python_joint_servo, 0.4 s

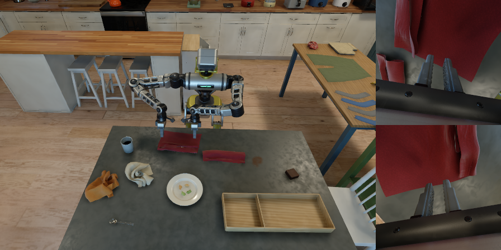R joints 69 84 -92 137 -122 69 -31, 325 -302 59, 26 -2 -96, 96 1 26, 18. L joints 89 -1 -107 109 69 -81 24, 323 -63 61, 27 2 -96, -96 0 -27, 18. Torso joints 358. Base. Camera 1450 -19 1210, -73 -6 -68, -7 100 -1
right.servo_j([1.213, 1.471, -1.607, 2.398, -2.136, 1.207, -0.538])
right.gripper.move(0.018)
left.servo_j([1.559, -0.015, -1.867, 1.903, 1.210, -1.418, 0.425])
left.gripper.move(0.018)
torso.move(0.358)
base.move(0.000, 0.000, 0.000)

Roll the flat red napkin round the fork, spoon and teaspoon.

right.servo_j([1.249, 1.385, -1.573, 2.357, -1.885, 1.384, -0.576])
left.servo_j([1.523, -0.027, -1.797, 1.808, 1.428, -1.395, 0.294])
torso.move(0.356)
